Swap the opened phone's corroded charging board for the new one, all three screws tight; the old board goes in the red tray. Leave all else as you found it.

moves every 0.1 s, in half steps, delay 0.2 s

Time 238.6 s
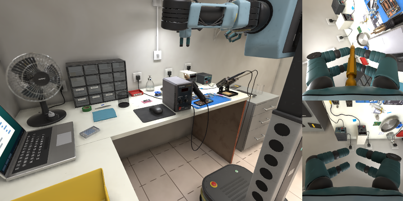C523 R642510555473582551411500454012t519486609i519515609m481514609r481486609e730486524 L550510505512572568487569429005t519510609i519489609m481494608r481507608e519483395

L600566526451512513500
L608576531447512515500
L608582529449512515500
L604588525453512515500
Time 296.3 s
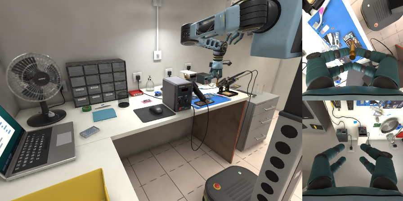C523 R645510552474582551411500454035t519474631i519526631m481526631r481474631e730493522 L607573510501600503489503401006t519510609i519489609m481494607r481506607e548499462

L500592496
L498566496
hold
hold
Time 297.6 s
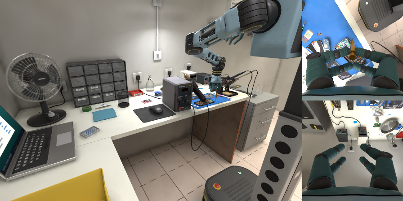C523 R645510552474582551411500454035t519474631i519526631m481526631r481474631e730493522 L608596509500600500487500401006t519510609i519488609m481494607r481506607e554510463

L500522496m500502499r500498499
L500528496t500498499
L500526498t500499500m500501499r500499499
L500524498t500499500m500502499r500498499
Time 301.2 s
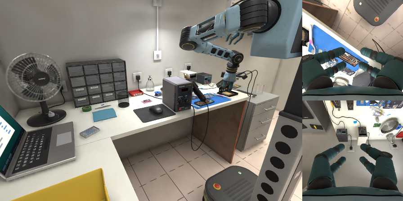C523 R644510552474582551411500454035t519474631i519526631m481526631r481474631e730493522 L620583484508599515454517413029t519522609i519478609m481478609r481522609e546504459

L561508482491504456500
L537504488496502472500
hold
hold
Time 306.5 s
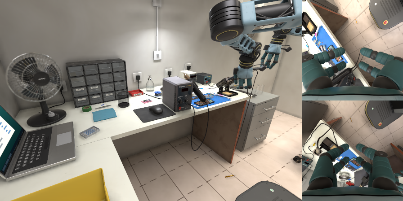C523 R682550497492600502487501401016t519484631i519516631m481516631r481484631e761504485 L613563450515593534487536408029t519522609i519478609m481478609r481522609e555488376

R504564466500452474500 L410462506509482507500
R503536480 L448478503
hold
L496496500500498502500
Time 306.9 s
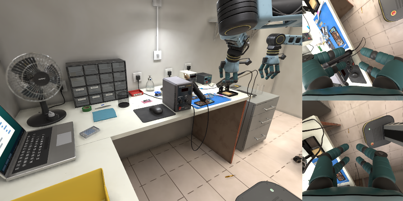C523 R683563490509600501519500402016t519484631i519516631m481516631r481484631e754509486 L594556452506591540496540409029t519522609i519478609m481478609r481522609e556486365

hold
hold
hold
hold
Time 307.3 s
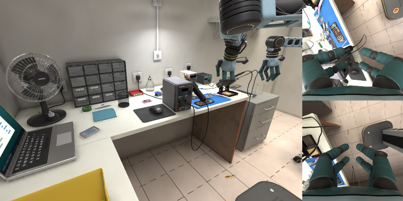C523 R683565490510599502522500402016t519484631i519516631m481516631r481484631e754509486 L593555452505591541497541409029t519522609i519478609m481478609r481522609e556486364

L504498500
hold
hold
hold
hold
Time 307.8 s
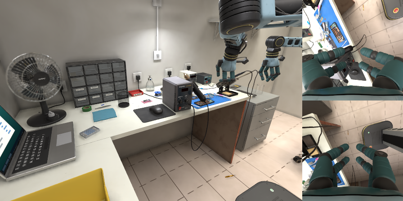C523 R683564490510599502521500402016t519484631i519516631m481516631r481484631e754509486 L593555452505591541497541409029t519522609i519478609m481478609r481522609e556486365

R502500498 L502500498
R502506498e498502502 L502506498e500502502
R502514498e498510502 L502514498e500510502
R502522500e498520502 L500522498e500520502
R502530500e498532502 L502532498e500532502
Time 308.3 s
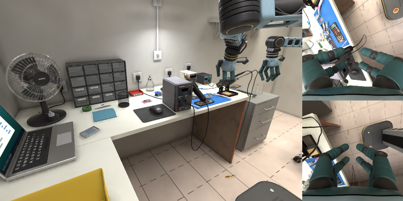C523 R683565490510599502521500402016t519484631i519516631m481516631r481484631e754510486 L593556452505591541497541409029t519522609i519478609m481478609r481522609e555486365

R500540500e498542502 L502540498e500542500
R500548498e498550502 L502548498e500552502
R502558498e498558500 L502556498e500558502
R502566498e498562500 L502566498e500562504
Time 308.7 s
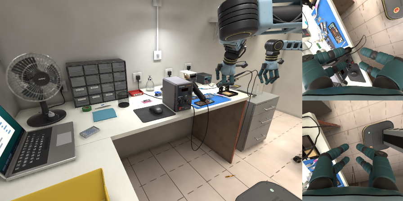C523 R683571490510599502521500402016t519484631i519516631m481516631r481484631e754516486 L593562452505591541497541409029t519522609i519478609m481478609r481522609e556492365

R502574498e498566498 L502574500e500564504
R502568500e498564498 L502568500e500562504
R502562500e498560500 L500562500e500560502
R502558500e498560500 L502558498e500560500
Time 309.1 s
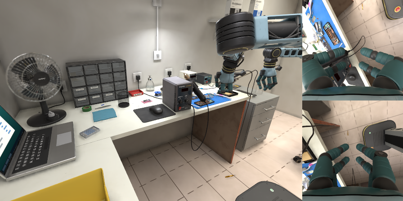C523 R683582490510599502521500402016t519484631i519516631m481516631r481484631e754526486 L593573452505591541497541409029t519522609i519478609m481478609r481522609e555502365

R502558498e498560500 L502558498e500560500
R502560498e498560500 L502558498e500558502
R502560498e498560500 L502560498e500558502
R502558498e498560500 L502556500e500558502
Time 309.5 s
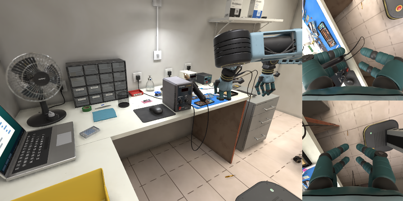C523 R683592490510599502521500402016t519484631i519516631m481516631r481484631e754535486 L593582452505591541497541409029t519522609i519478609m481478609r481522609e555511365

R502558498e498560500 L502558498e500560502
R502558498e498560500 L502558498e500560502
R500558500e498560500 L502558498e500560500
R500556500e498558500 L500556498e500558500
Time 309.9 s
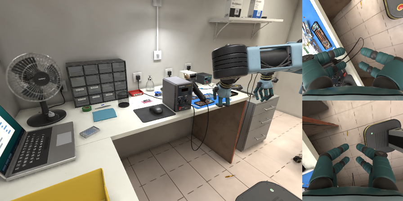C523 R683601490510599502521500402016t519484631i519516631m481516631r481484631e754544486 L593592452505591541497541409029t519522609i519478609m481478609r481522609e555521365

R500554500e498556500 L500554500e500556502
R502554498e498554500 L500554500e500554502
R502554498e498554500 L502554500e500554502
R502554498e498554500 L502552498e500554502
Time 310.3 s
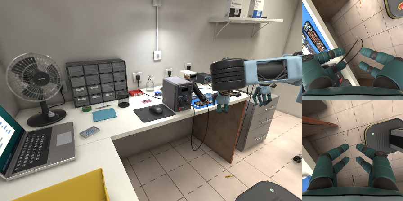C523 R683610490510599502521500402016t519484631i519516631m481516631r481484631e754553486 L593601452505591541497541409029t519522609i519478609m481478609r481522609e555530365

R502552500e498554502 L502552498e500554502
R502556500e498556502 L502556498e500556500
R502558500e498560500 L502558500e500560502
R500558498e498560500 L502558500e500560502
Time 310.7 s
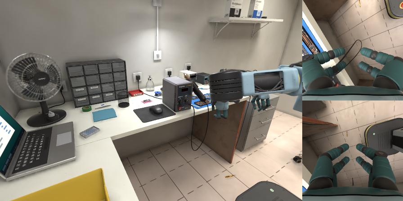C523 R683619490510599502521500402016t519484631i519516631m481516631r481484631e754562486 L593609452505591541497541409029t519522609i519478609m481478609r481522609e555538365

R500554498e498558500 L500554500e500556500
R500554498e498556500 L500554498e500556500
R502552498e498554500 L500552498e500554500
R502554500e498554500 L502554498e500554502
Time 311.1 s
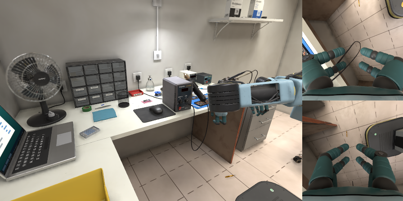C523 R683628490510599502521500402016t519484631i519516631m481516631r481484631e754571486 L593618452505591541497541409029t519522609i519478609m481478609r481522609e555547365

R502554500e498554500 L502554498e500554502
R502554500e498554500 L502554500e500554502
R502554498e498554500 L502552500e500554502
R502552498e498554500 L500550500e500554500
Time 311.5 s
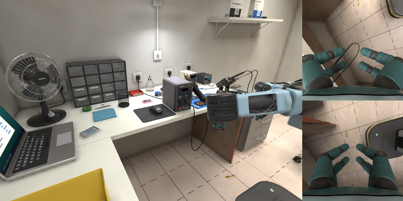C523 R683637490510599502521500402016t519484631i519516631m481516631r481484631e754580486 L593627452505591541497541409029t519522609i519478609m481478609r481522609e555556365

R500552498e498554502 L500552498e500554500
R500554500e498558502 L502556498e500556500
R500558500e498560500 L502560498e500560502
R502558500e498560500 L502558500e500558502
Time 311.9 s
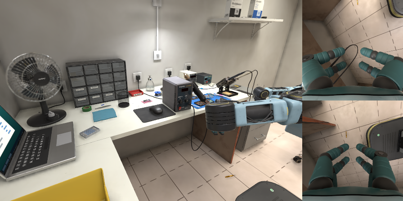C523 R683644490510599502521500402016t519484631i519516631m481516631r481484631e754586486 L593634452505591541497541409029t519522609i519478609m481478609r481522609e555562365

R502554498e498558500 L500554500e500558500
R502548498e498554502 L500546500e500554498
R500538498e498548502 L502538498e500548498
R500530500e498538502 L502530498e500538498
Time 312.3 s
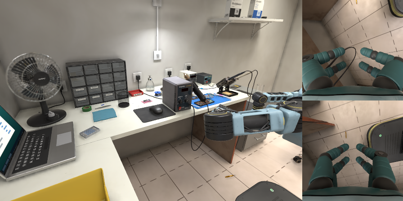C523 R683654490510599502521500402016t519484631i519516631m481516631r481484631e754597486 L593644452505591541497541409029t519522609i519478609m481478609r481522609e555574365

R500520500e498526500 L502520498e500524500
hold
hold
L500502500
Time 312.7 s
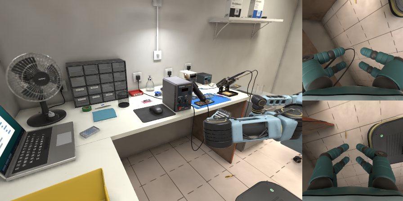C523 R683658490510599502521500402016t519484631i519516631m481516631r481484631e754602486 L593648452505591541497541409029t519522609i519478609m481478609r481522609e556578365

hold
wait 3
R502504498 L502504498
R502510498e498510500 L502510498e500512500
R502520500e498520500 L502518498e500520500
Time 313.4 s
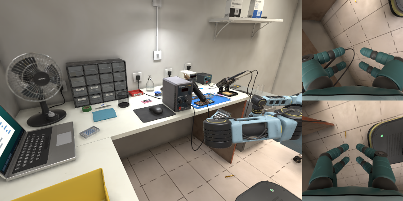C523 R683658490510599502521500402016t519484631i519516631m481516631r481484631e754603486 L593649452505591541497541409029t519522609i519478609m481478609r481522609e555579365

R502528500e498530502 L500526500e500530500
R500536500e498538502 L500536500e500538500
R500546498e498548500 L500546500e500548500
R500554498e498554500 L502554498e500554502
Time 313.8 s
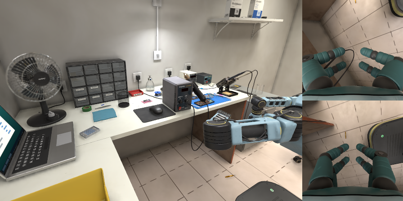C523 R683661490510599502521500402016t519484631i519516631m481516631r481484631e754605486 L593651452505591541497541409029t519522609i519478609m481478609r481522609e555581365

R502564500e498560498 L502562498e500560502
R502568500e498562498 L500566500e500560504
R502566500e498560498 L500566500e500560504
R500560498e498558500 L500562500e500556502
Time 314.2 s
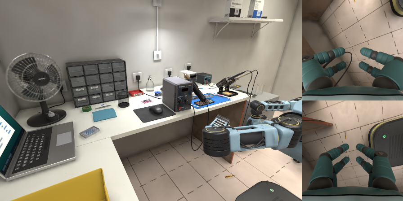C523 R683670490510599502521500402016t519484631i519516631m481516631r481484631e754615486 L593661452505591540497541409029t519522609i519478609m481478609r481522609e555592365

R500556498e498556500 L502556498e500556500
R500556498e498556500 L502554498e500556500
R502552500e498554500 L502552498e500554500
R502554500e498554500 L502554500e500554502
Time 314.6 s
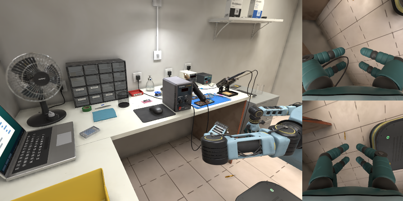C523 R683680490510599502521500402016t519484631i519516631m481516631r481484631e754624486 L593670452505591541497541409029t519522609i519478609m481478609r481522609e555601365

R502552500e498554500 L500554500e500554502
R502552500e498554500 L500552500e500554502
R500552500e498554500 L500552500e500554500
R500552500e498554500 L500552500e500552500
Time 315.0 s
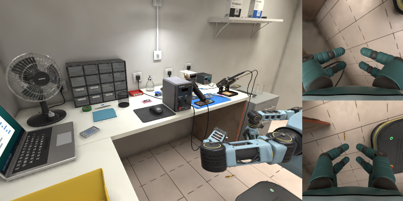C523 R683689490510599502521500402016t519484631i519516631m481516631r481484631e754633486 L593679452505591541497541409029t519522609i519478609m481478609r481522609e555609365

R500552498e498554500 L502552498e500552500
R502554498e498554500 L502552498e500552500
R502554498e498554500 L502552498e500554500
R502554500e498554500 L500552500e500554500
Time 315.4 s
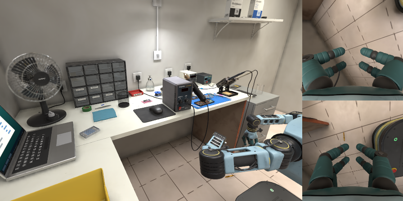C523 R683697490510599502521500402016t519484631i519516631m481516631r481484631e754641486 L593688452505591541497541409029t519522609i519478609m481478609r481522609e555617365

R500552500e498554500 L500554500e500554502
R500552500e498554500 L500554500e500554502
R500552500e498554500 L502554500e500554502
R500554500e498554500 L502552500e500554500
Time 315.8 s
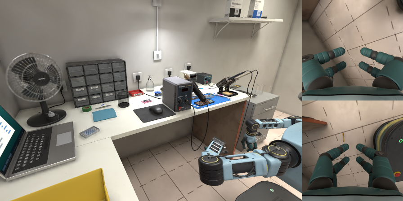C523 R683706490510599502521500402016t519484631i519516631m481516631r481484631e754650486 L593696452505591541497541409029t519522609i519478609m481478609r481522609e555626365

R500554500e498554500 L500552500e500554500
R502552498e498554500 L500552500e500552500
R502552498e498554502 L500552498e500554500
R502554500e500556502 L500554498e500556500
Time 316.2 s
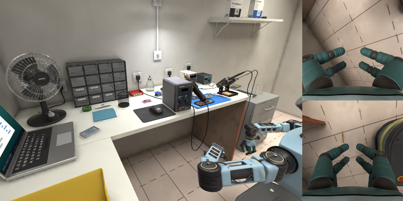C523 R683713490510599502521500402016t519484631i519516631m481516631r481484631e753656486 L593704452505591541497541409029t519522609i519478609m481478609r481522609e555632365

R500560500e498560500 L502558498e500560500
R500558500e498560500 L502556500e500558500
R500558500e498560500 L502558500e500560502
R500556500e498558500 L500556500e500560500
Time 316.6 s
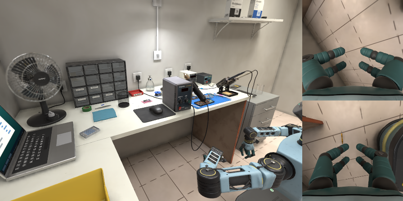C523 R683722490510599502521500402016t519484631i519516631m481516631r481484631e754665486 L593712452505591541497541409029t519522609i519478609m481478609r481522609e555641365

R500554500e498556500 L500556500e500558500
R500554500e498556500 L500554500e500554500
R502554498e498556500 L500554500e500554500
R502556498e500558500 L500556500e500556500
